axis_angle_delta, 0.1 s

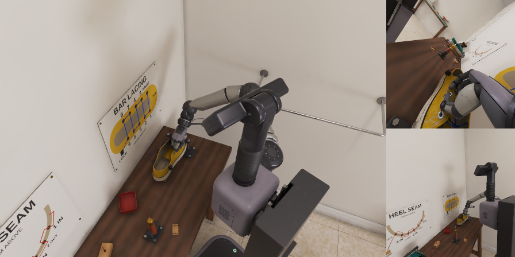R 452 -98 103, -7 21 -97, -27 94 22, 5, tips 14 27 91, 15 52 92, 5 36 62, -8 34 56. Base. Camera -161 426 1098, 48 -49 -73, -71 -71 0

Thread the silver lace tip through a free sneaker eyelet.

position: 0.0 0.0 0.0; rotation: -0.95 0.02 0.30 0.1; gripper: 0.0; thumb: 0.0 0.4 0.0; index: 0.0 -0.5 0.0; middle: 0.0 0.0 0.0; ring: 0.0 0.0 0.0
base: 0.0 0.0 0.0
